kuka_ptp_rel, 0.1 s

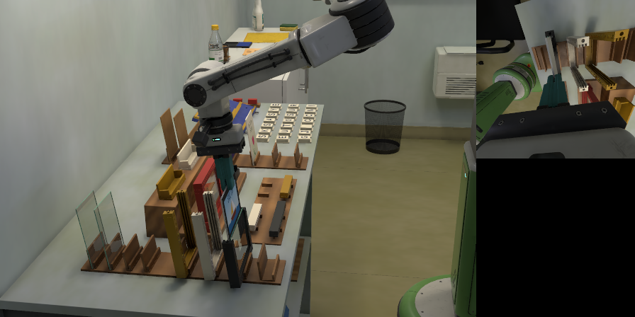R joints -109 87 116 107 -79 -74 86, 510 327 213, -13 0 -99, 99 5 -13, 2. Torso joints 558. Base. Camera 187 1586 778, 21 -91 -37, -98 -22 -3

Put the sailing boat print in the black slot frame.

PTP_REL {A1 -0.01, A2 -1.39, A3 1.16, A4 -1.06, A5 1.43, A6 0.86, A7 0.26}
GRIP(3.4)
